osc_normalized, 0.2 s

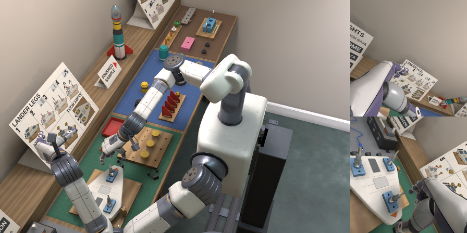R 512 5 973, 2 -1 -100, 81 59 1, 50, tips 15 2 124, 15 91 125, 6 43 75, -10 40 66, -22 39 59. L 565 223 1358, 21 -94 -26, -93 -27 26, 96, tips 15 12 123, 21 -106 124, 4 -106 125, -13 -107 122, -28 -104 102. Camera -85 924 2364, 23 -65 -72, -94 -34 1

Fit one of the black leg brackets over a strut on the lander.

[0.013, -0.127, -0.112, 0.014, 0.011, -0.313, 0.30, 0.000, 0.054, 0.001, 0.001, -0.048, 0.000, 0.000, 0.000, 0.000, 0.000, 0.000, 0.000, 0.000, 0.000, 0.000, 0.000, 0.000, 0.000, 0.000, 0.000, 0.000, -1.00, 0.000, 0.000, 0.000, 0.000, 0.000, 0.000, 0.000, 0.000, 0.000, 0.000, 0.000, 0.000, 0.000, 0.000, 0.000]
